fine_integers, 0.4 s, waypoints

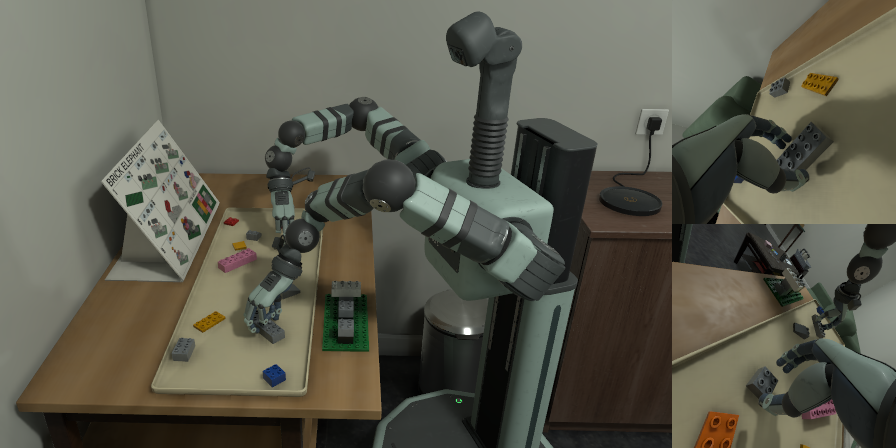R 398 -334 827, -1 0 -100, 18 98 0, 42, tips 13 12 104, 20 66 105, 5 67 105, -8 34 56. L 521 -23 809, 0 0 -100, -91 -42 0, 41, tips 13 -12 104, 20 -66 105, 6 -66 105, -8 -34 55. Base. Camera 674 980 1586, -26 -84 -48, -96 29 0
39756,-33428,82673,-2776,-31233,-62,4176,1283,1200,10435,1968,6619,10548,484,6653,10479,-837,3363,5569,52129,-2303,80859,-26503,16852,-30,4099,1304,-1236,10429,1983,-6572,10529,572,-6617,10541,-820,-3375,5544,0,0,0

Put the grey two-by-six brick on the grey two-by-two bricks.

39738,-33428,82673,-2776,-31232,-63,4167,1277,1214,10436,1965,6631,10548,480,6641,10478,-882,3349,5521,52184,-2315,80202,-26498,16855,-31,2634,1258,-1959,10431,1984,-5721,10530,571,-5764,10540,-822,-3329,5556,8,-5,3
